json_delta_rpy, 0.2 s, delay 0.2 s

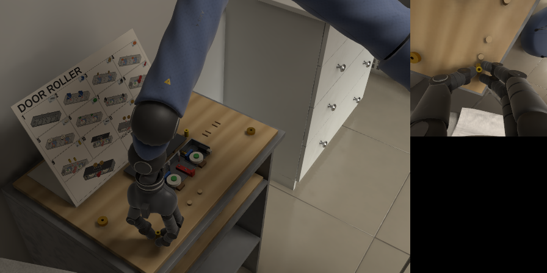R 628 -553 51, 1 1 -100, -60 80 1, 4, tips 0 -14 176, 15 13 178, -15 11 177. Base. Camera 956 56 1023, -44 -57 -69, -79 61 0

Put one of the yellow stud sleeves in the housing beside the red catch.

{"arm": {"position": {"x": 0.3, "y": -0.2, "z": 5.4}, "grip": 0.01}}
